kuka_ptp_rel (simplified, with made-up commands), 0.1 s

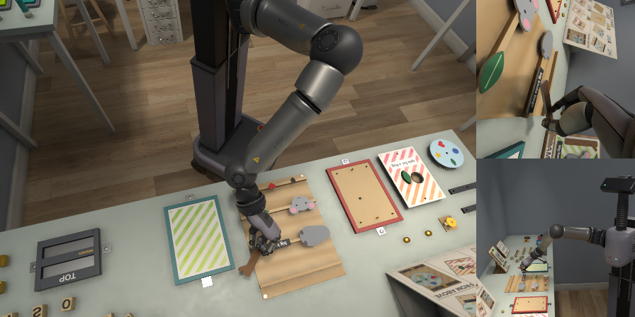R joints 109 21 -57 102 -40 59 12, 368 -582 862, 8 -57 -82, 100 8 4, 7, tips 13 26 105, 13 54 106, 5 36 61, -8 34 55. Torso joints 758. Base. Camera 357 -728 1526, -21 44 -88, 86 51 5

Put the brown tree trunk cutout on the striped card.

PTP_REL {A1 -0.73, A2 2.60, A3 -1.19, A4 -1.21, A5 -2.92, A6 4.57, A7 -1.96}
GRIP(4.6)
